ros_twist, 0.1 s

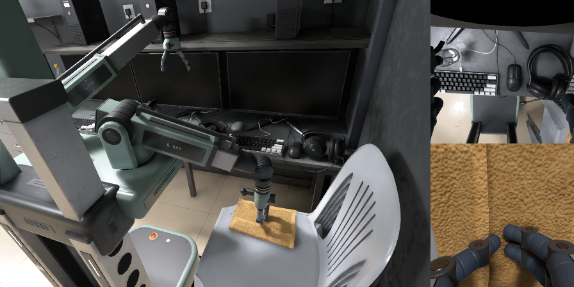R 154 -586 675, -5 0 -100, 100 -4 -5, 3, tips 0 -11 145, 12 10 146, -12 10 147. L 634 -44 1112, 0 0 -100, 0 -100 0, 126, tips 0 75 145, 12 -74 147, -12 -74 147. Camera -469 -697 1433, 77 34 -54, 34 -93 -9

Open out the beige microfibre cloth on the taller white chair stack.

right_twist: {linear: {x: -0.012, y: -0.003, z: 0.005}, angular: {x: 0.00, y: 0.00, z: 0.00}}
right_gripper: {position: 0.011}
right_thumb: {thumb_x: 0.000, thumb_y: -0.056, thumb_z: 0.001}
right_index: {index_x: 0.000, index_y: 0.064, index_z: 0.009}
right_middle: {middle_x: 0.000, middle_y: 0.067, middle_z: 0.001}
left_twist: {linear: {x: 0.000, y: 0.000, z: 0.000}, angular: {x: 0.00, y: 0.00, z: 0.00}}
left_gripper: {position: 0.126}
left_thumb: {thumb_x: 0.000, thumb_y: 0.000, thumb_z: 0.000}
left_index: {index_x: 0.000, index_y: 0.000, index_z: 0.000}
left_middle: {middle_x: 0.000, middle_y: 0.000, middle_z: 0.000}
